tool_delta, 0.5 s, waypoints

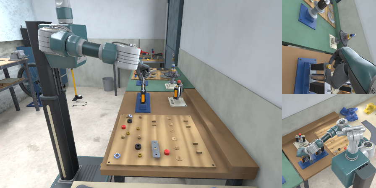R 25 333 1051, 28 94 -20, 58 0 81, 6, tips 17 32 106, 18 63 108, 6 43 72, -9 40 63, -21 39 57. Base. Camera 440, 0 38 92, 100 -1 0

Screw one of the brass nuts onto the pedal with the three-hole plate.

R500498501520500554494t501505498i501492498m500501501r500500501l500500501 B499499500
